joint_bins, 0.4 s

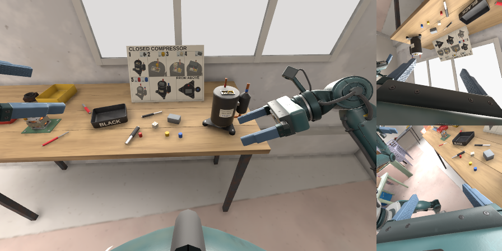R joints 32 46 -15 115 -74 82 -22, 410 -144 246, 4 86 -51, 93 -22 -29, 110. L joints 12 66 32 139 -93 80 -5, 387 285 371, 76 -40 -51, 60 73 33, 110. Torso joints 390. Base. Head 0 42. Camera 113 0 524, 74 0 -67, 0 -100 0

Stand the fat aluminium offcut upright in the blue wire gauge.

125 130 131 129 119 123 116 159 121 126 114 128 111 120 133 154 128 128 128 128 128 128
